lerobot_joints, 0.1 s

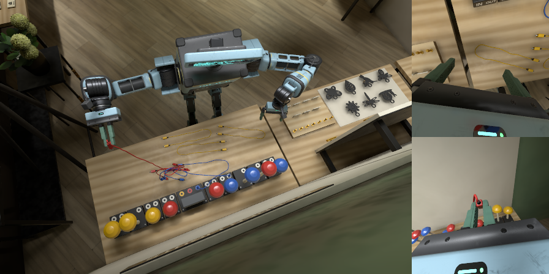R joints 150 76 -65 93 81 -78 18, 498 -510 1408, 95 1 -31, 0 -100 -4, 13. L joints 126 75 -86 136 93 -89 44, 385 300 1003, 19 -5 -98, -29 -96 0, 110. Torso joints 410. Base. Camera 835 -269 2208, -33 13 -94, 24 97 5
{"right_j1.pos": 150.3, "right_j2.pos": 75.9, "right_j3.pos": -65.2, "right_j4.pos": 93.3, "right_j5.pos": 81.1, "right_j6.pos": -78.3, "right_j7.pos": 18.4, "right_grip.pos": 12, "left_j1.pos": 125.6, "left_j2.pos": 74.9, "left_j3.pos": -85.8, "left_j4.pos": 135.8, "left_j5.pos": 93.1, "left_j6.pos": -89.4, "left_j7.pos": 44.2, "left_grip.pos": 100, "t1.pos": 409.7, "forward.pos": 0.0, "left.pos": 0.0, "turn_left.pos": 0.0}

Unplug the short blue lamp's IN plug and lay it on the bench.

{"right_j1.pos": 151.5, "right_j2.pos": 73.5, "right_j3.pos": -63.3, "right_j4.pos": 89.7, "right_j5.pos": 83.9, "right_j6.pos": -80.5, "right_j7.pos": 24.1, "right_grip.pos": 0, "left_j1.pos": 125.6, "left_j2.pos": 74.9, "left_j3.pos": -85.8, "left_j4.pos": 135.9, "left_j5.pos": 93.1, "left_j6.pos": -89.4, "left_j7.pos": 44.2, "left_grip.pos": 100, "t1.pos": 409.8, "forward.pos": 0.1, "left.pos": 0.0, "turn_left.pos": 0.0}
